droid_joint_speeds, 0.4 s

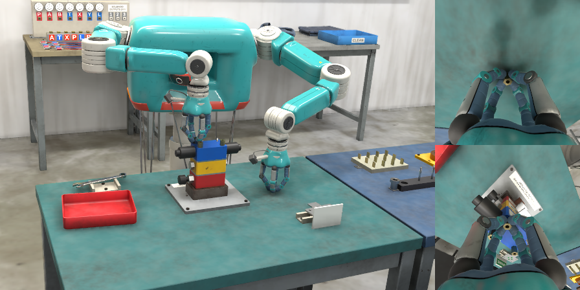R joints 88 30 -73 85 -89 91 148, 473 -58 178, 0 -1 -100, -24 97 -1, 7, tips 0 -10 123, 10 0 123, 0 10 123, -11 0 123. L joints 67 44 -78 91 -103 76 -53, 470 190 13, 0 0 -100, -41 -91 0, 9, tips 0 12 124, 12 0 124, 0 -11 123, -12 0 124. Torso joints 469. Base. Camera 1971 -357 707, -92 22 -34, 22 97 5

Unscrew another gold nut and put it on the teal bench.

[0.00, 0.00, 0.00, 0.02, -0.01, 0.00, -2.24, 1.00, 0.000, 0.005, -0.006, -0.006, 0.000, -0.009, 0.000, -0.006, -0.009, 0.005, 0.000, -0.009, 0.02, 0.02, 0.01, 0.03, 0.02, 0.02, 0.01, 0.83, 0.000, 0.017, -0.002, 0.020, 0.000, -0.001, 0.000, -0.019, 0.000, -0.020, 0.000, -0.001, 0.000, 0.000, 0.000, 0.000]
